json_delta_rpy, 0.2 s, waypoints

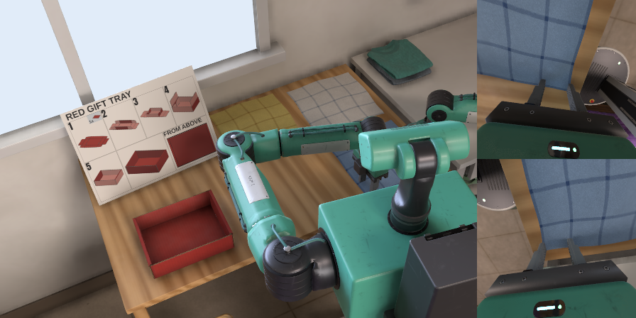R 454 -304 786, -1 0 -100, 99 17 -1, 44. L 417 -94 785, 0 0 -100, -98 -19 0, 45. Base. Camera -546 412 2040, 68 -10 -72, -24 -97 -9

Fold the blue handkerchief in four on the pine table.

{"right": {"position": {"x": -0.5, "y": -1.1, "z": -6.1}, "rotation": {"roll": 0.0, "pitch": 0.0, "yaw": 0.1}}, "left": {"position": {"x": -1.4, "y": -0.6, "z": -5.9}, "rotation": {"roll": 0.0, "pitch": 0.0, "yaw": -0.2}}}
